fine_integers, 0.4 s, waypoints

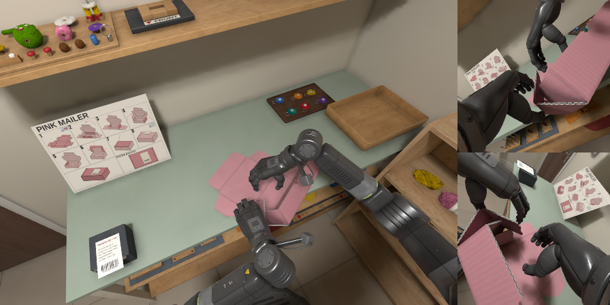R 481 -64 959, -8 0 -100, 31 95 -2, 54, tips 15 10 124, 21 79 126, 4 78 125, -13 81 121, -28 82 109. L 398 12 947, 34 -7 -94, -94 -10 -33, 60, tips 15 -10 125, 21 -84 125, 4 -85 125, -12 -85 122, -28 -87 109. Base. Camera 169 130 1640, 58 -13 -80, -28 -96 -4
48130,-6390,95900,-4835,-30215,184,5405,1496,977,12402,2101,7944,12576,376,7819,12542,-1284,8109,12108,-2756,8206,10932,39781,1209,94661,-21623,19759,-4479,5980,1498,-958,12472,2113,-8410,12546,411,-8466,12528,-1246,-8512,12174,-2770,-8699,10888,0,0,0

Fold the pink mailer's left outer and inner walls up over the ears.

49087,-14323,95889,-11249,-27663,183,4885,1526,1449,12462,2099,7912,12516,376,7954,12517,-1292,8063,12104,-2757,8224,10929,42157,-210,95507,-19225,22889,-3340,5993,1496,-1006,12469,2089,-8329,12556,408,-8414,12527,-1250,-8469,12173,-2771,-8702,10886,-6,-4,-2
